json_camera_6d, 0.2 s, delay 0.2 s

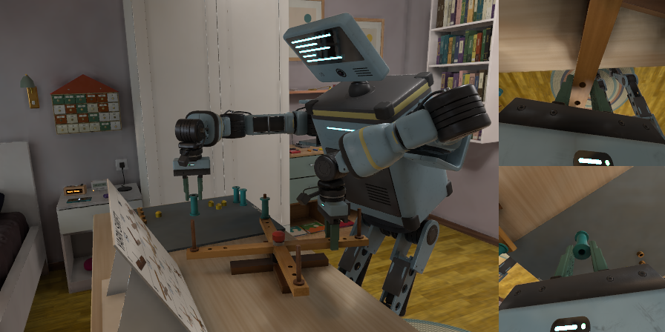R -174 95 1164, 2 97 23, -99 4 -10, 29. L 221 205 994, 4 98 20, -10 -19 98, 32. Base. Camera 482, -3 -98 -22
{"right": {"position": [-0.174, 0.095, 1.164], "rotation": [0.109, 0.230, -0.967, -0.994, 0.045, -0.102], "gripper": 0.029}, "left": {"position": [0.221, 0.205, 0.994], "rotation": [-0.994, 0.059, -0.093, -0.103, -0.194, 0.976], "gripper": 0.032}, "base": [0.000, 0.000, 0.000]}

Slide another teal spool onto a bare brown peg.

{"right": {"position": [-0.140, 0.061, 1.144], "rotation": [0.109, 0.230, -0.967, -0.994, 0.048, -0.101], "gripper": 0.021}, "left": {"position": [0.218, 0.215, 0.951], "rotation": [-0.980, -0.014, 0.197, 0.195, -0.206, 0.959], "gripper": 0.023}, "base": [0.000, 0.000, 0.000]}
